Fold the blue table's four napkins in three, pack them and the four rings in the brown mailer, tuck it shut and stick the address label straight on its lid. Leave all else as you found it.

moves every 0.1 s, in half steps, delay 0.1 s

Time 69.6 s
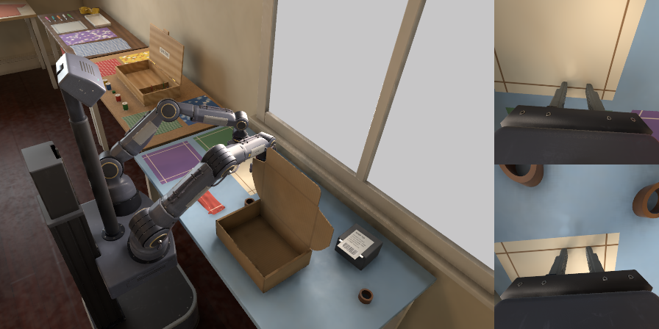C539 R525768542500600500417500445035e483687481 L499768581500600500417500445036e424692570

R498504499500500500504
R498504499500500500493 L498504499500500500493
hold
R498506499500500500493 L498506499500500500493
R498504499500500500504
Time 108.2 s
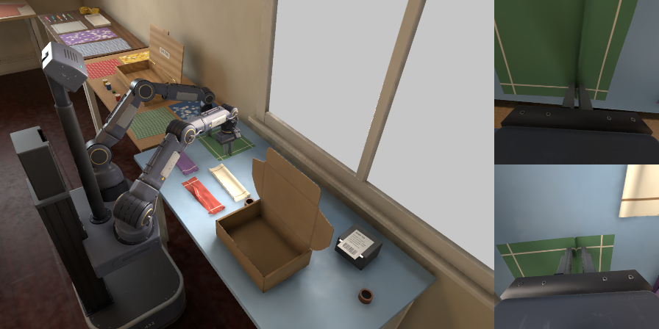C539 R485768599500600500420500440017e442696534 L457768636500600500420500441007e391686601

R499506497500500500504
R499506497500500500497 L498506499500500500504
hold
R499506497500500500497
hold
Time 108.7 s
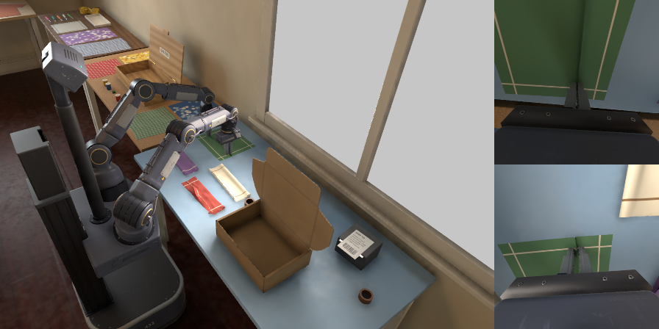C539 R485768599500600500420500440009e442696534 L457768636501600500420501441002e391686601

R501506498500500500497
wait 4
R499504497500500500504
hold
R499506497
hold
hold
hold
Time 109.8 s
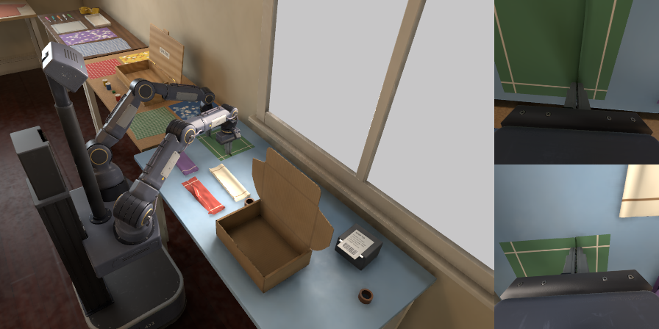C539 R485768599500600501420501440001e442696534 L457768636501600500420501441002e391686601

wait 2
R497494497 L497492497
R495482496 L495480496
R493464495 L493464495
R492454492 L492454492
R492448492 L492448492
R492448492 L490448492
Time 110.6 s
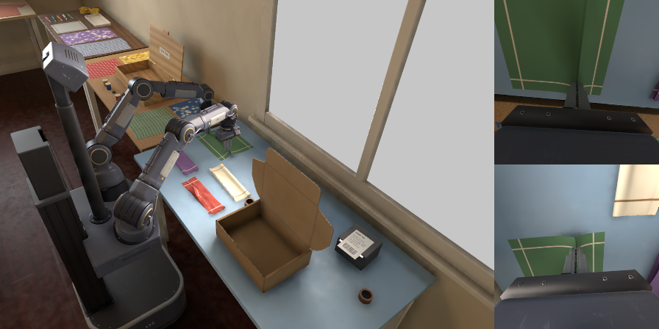C539 R484762598500600500420500440001e441693533 L456762636501600500420500441002e388683600

R490448492 L490448492
R488450488 L487450490499500502500
R484452487 L484452487
R478454484 L478452484
R472454479 L472454479
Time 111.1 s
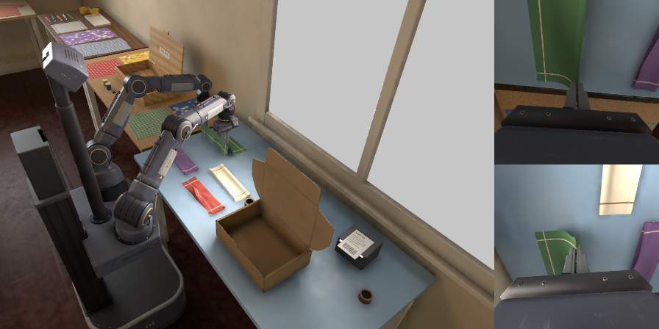C539 R482750596500600501420500440001e438688530 L454750634500600500420500441002e385679598

R470454474 L469454476
R466456473 L466456473
R466460473 L466458473
R465462475 L465462475
R467466475 L467466475
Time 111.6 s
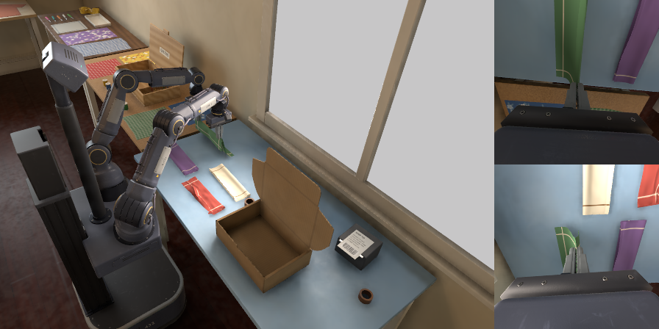C539 R474739591500600501420500440001e433678523 L446739628500600500420500441002e376671594

R467470475 L467470475
R467472475 L469470476
R470472474 L469472476
R471474477 L471476477
R475480481 L476480479
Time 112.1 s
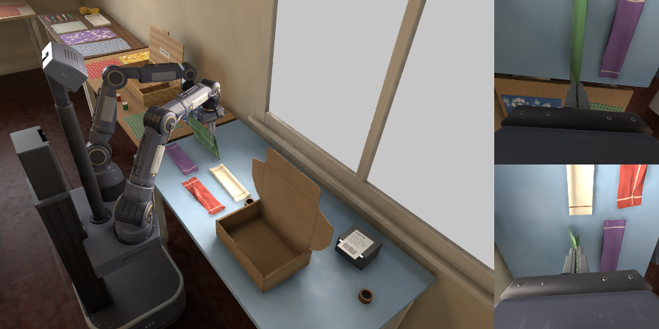C539 R466731585500600500420500440001e427671516 L438731622500600500420500441002e366666590

R482486486 L483484484
R491492490 L490492492
L495496496
hold
hold
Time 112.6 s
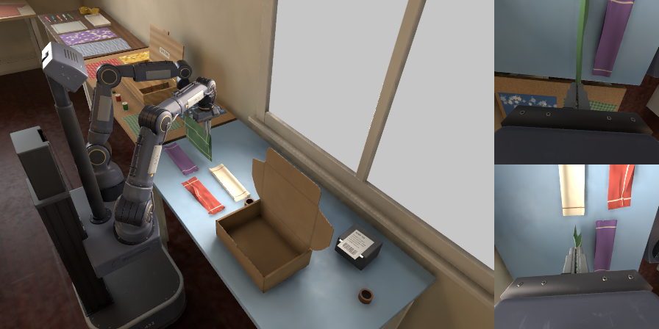C539 R462728582500600500420500440001e425668512 L434728619500600500420500441002e362664589

hold
hold
hold
hold
hold
